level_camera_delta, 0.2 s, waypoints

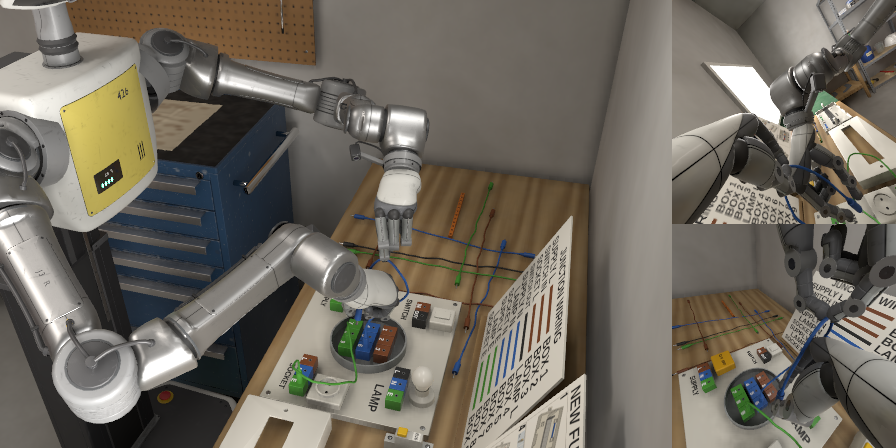R 20 792 906, -23 90 37, 95 12 29, 7, tips 16 34 134, 17 68 136, 7 47 80, -11 44 71. L 64 673 896, -5 94 -34, 13 35 93, 0, tips 19 -46 123, 19 -59 125, 7 -48 68, -11 -46 60. Base. Camera 966, -2 56 83, 100 3 0

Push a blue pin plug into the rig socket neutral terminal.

R500500500500500500493t501505500i501494500m500500500r500500500 L500500500t502483492i503516491m500500500r500500500
